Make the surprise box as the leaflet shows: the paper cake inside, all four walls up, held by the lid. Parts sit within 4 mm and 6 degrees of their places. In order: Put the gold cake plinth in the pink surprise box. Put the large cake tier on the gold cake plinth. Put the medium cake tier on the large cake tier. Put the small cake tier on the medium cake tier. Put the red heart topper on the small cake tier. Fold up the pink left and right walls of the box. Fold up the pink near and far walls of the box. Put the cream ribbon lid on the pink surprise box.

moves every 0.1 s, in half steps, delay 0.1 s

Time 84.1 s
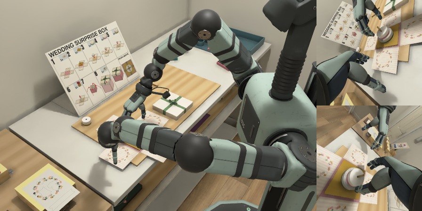C538 R481690474500600501421500439066t513500604i520579605m505578605r492534555e543594474 L463696434500600500531500405081t513510603i518411604m503411605r489410602e524627370

R426484529498524500500e472520515
R411506534498528500500e455534520
R407510537500530500500
R405510535500530502500
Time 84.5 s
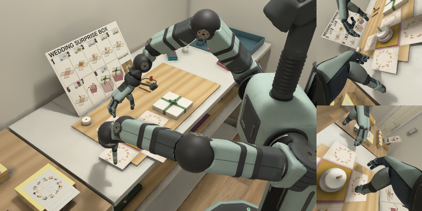C538 R465688480500600500412500453066t513500604i520579605m505578605r492534555e536599477 L463696434500600500531500405081t513510603i518411604m503411605r489410602e524627370

R407508535500530502500
R407510535498530502500
R407512535498530502500
R414522531500526502500
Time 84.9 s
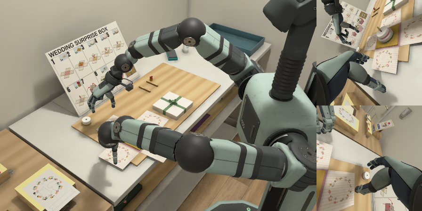C538 R444690488500600499404500473066t513500604i520579605m505578605r492534555e527610483 L463696434500600500531500405081t513510603i518411604m503411605r489410602e524627370

R429532525500520502500
R448552517500512502500
R468562512
R487544506
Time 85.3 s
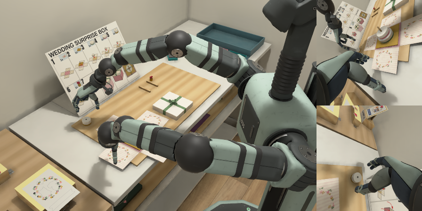C538 R431699493500600500401500485066t513500604i520579605m505578605r492534555e519624488 L463696434500600500531500405081t513510603i518411604m503411605r489410602e524627370

R498516500
hold
R506498497500500500500
R504500499t500503500i500499500m501499500
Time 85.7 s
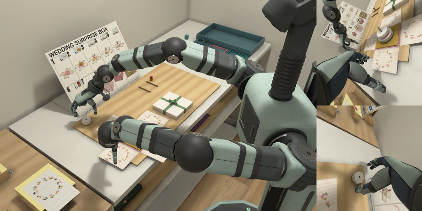C538 R429703493500600500401500485066t513500604i520579605m505578605r492534555e518626488 L463696434500600500531500405081t513510603i518411604m503411605r489410602e524627370

R500514502500502500500t500506500i500495500m501495500
R500528502i500492500
R502534502t500506500i500495500m500495500
R502528500t500505500i500495500m500495500
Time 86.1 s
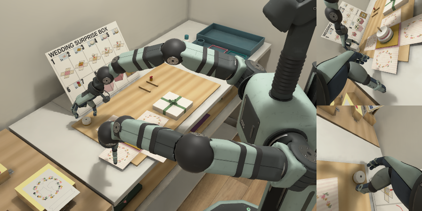C538 R429707494500600500401500486056t513505604i520573605m506574605r492534555e517629489 L463696434500600500531500405081t513510603i518411604m503411605r489410602e524627370

R504528499t500501500i499500500m500498500
R504526499t500505500i499497500m500498500
R504516499t500501500i500499500m500499500
R502504500t500503500m500498500
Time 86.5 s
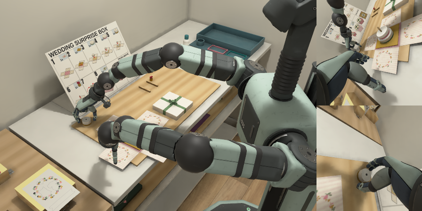C538 R429713494500600500401500486050t513509604i520570605m506571605r492534555e516632489 L463696434500600500531500405081t513510603i518411604m503411605r489410602e524627370

Rt500506500i500497500m500496499r500500499
Rt500501500i500499500m500499500r500500501
Rt500499500
Rm500501500r500500501
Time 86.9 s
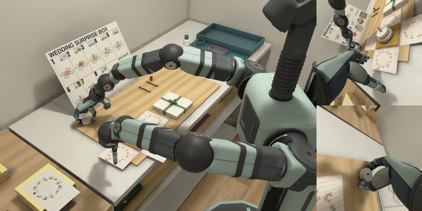C538 R429714494500600500401500486044t513512604i520568605m506569605r492534556e516632489 L463696434500600500531500405081t513510603i518411604m503411605r489410602e524627370

Rt500503500i500496500m500496500
Rt500508500i500493500m500492500
Rt500511500i500490500m500489500
Rt500501500i500499500m500499500
Rt500505499i500497499m500498499r500500498
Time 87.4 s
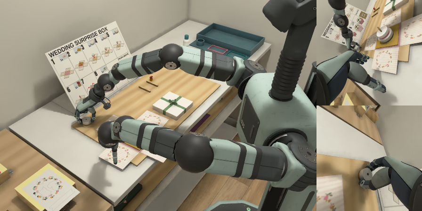C538 R429714494500600500401500486032t513517605i520561606m506561606r492534556e516632489 L463696434500600500531500405081t513510603i518411604m503411605r489410602e524627370

Rt500507499m500498499
Ri500496499m500496499r500500497
hold
Ri499496500m500496499r500500498
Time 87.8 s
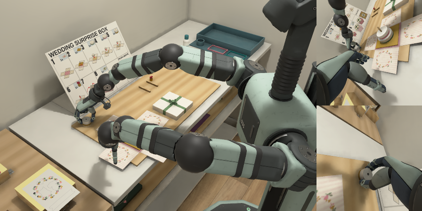C538 R429714494500600500401500486031t513518604i520561605m506562605r492534553e516632489 L463696434500600500531500405081t513510603i518411604m503411605r489410602e524627370

Rr500500498
Rt501507499r500500498
hold
Rr500500498
R504498497
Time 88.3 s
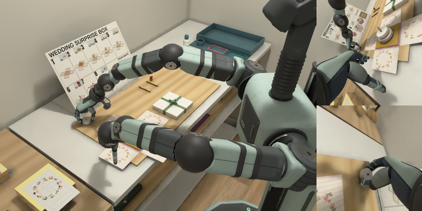C538 R429714494500600500401500486030t513518605i520561605m506561605r492534550e516632489 L463696434500600500531500405081t513510603i518411604m503411605r489410602e524627370

hold
Rr500501499
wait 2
R504472499
R504446499
